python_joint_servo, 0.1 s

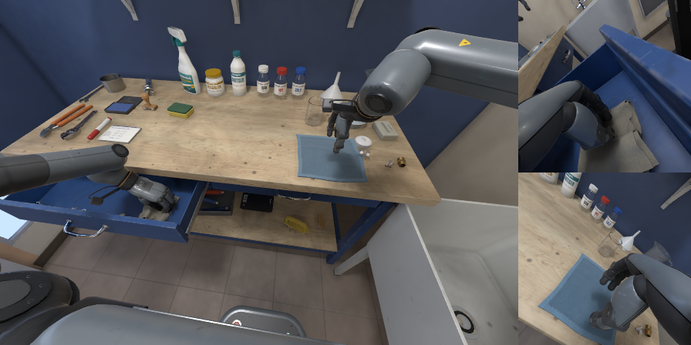R joints 93 77 -80 109 -104 67 -122, 558 -139 293, 0 -1 -100, 100 1 0, 50, tips 17 13 124, 26 79 125, 6 80 125, -16 80 121. L joints 43 90 -74 92 141 -56 -102, 428 407 18, 1 -3 -100, -7 100 -3, 9, tips 17 -34 123, 25 -60 124, 6 -59 124, -13 -55 121. Torso joints 621. Camera 127 11 626, 65 9 -76, 14 -99 0
right.servo_j([1.622, 1.340, -1.390, 1.909, -1.818, 1.161, -2.132])
right.gripper.move(0.050)
right.move_thumb(0.017, 0.013, 0.124)
right.move_index(0.026, 0.079, 0.125)
right.move_middle(0.006, 0.080, 0.125)
right.move_ring(-0.016, 0.080, 0.121)
left.servo_j([0.747, 1.578, -1.283, 1.614, 2.463, -0.973, -1.782])
left.gripper.move(0.009)
left.move_thumb(0.017, -0.034, 0.123)
left.move_index(0.025, -0.060, 0.124)
left.move_middle(0.006, -0.059, 0.124)
left.move_ring(-0.013, -0.055, 0.121)
torso.move(0.621)

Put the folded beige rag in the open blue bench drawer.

right.servo_j([1.623, 1.343, -1.389, 1.912, -1.817, 1.162, -2.131])
right.move_thumb(0.016, 0.014, 0.124)
right.move_index(0.027, 0.079, 0.125)
right.move_middle(0.006, 0.080, 0.124)
left.servo_j([0.738, 1.633, -1.277, 1.662, 2.491, -0.928, -1.738])
left.gripper.move(0.010)
left.move_thumb(0.017, -0.033, 0.123)
left.move_index(0.025, -0.062, 0.125)
left.move_middle(0.006, -0.060, 0.124)
left.move_ring(-0.013, -0.057, 0.121)
